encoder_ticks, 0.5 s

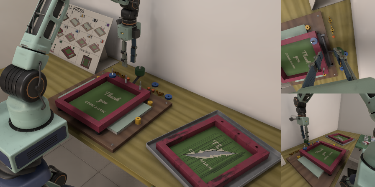R joints -8 35 -9 85 6 61 -91, 583 21 953, 0 0 -100, 100 -1 0, 47. Torso joints 325. Base. Camera -387 -781 1621, 66 49 -56, 62 -79 3
1953,2444,1947,3017,2113,2736,1013,47,325,0,0,2048

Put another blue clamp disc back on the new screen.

2060,2610,1955,2741,2122,2842,936,47,325,0,0,2048
